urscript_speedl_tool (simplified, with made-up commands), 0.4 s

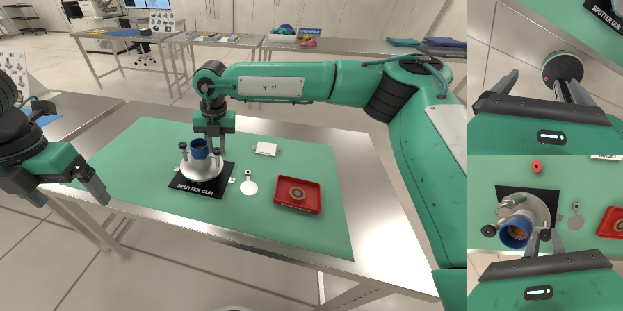R -52 365 427, -1 100 0, 100 1 -2, 25. L -306 295 199, 0 100 0, 100 0 3, 110. Camera 502, 0 68 74, 100 0 0

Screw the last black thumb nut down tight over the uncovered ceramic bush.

right: speedl(in_tool([0.000, 0.000, 0.000, 0.00, 0.00, 2.09]), a=5)
right: rq_move(255)
left: speedl(in_tool([0.000, 0.000, 0.000, 0.00, 0.00, 0.00]), a=5)
left: rq_move(0)
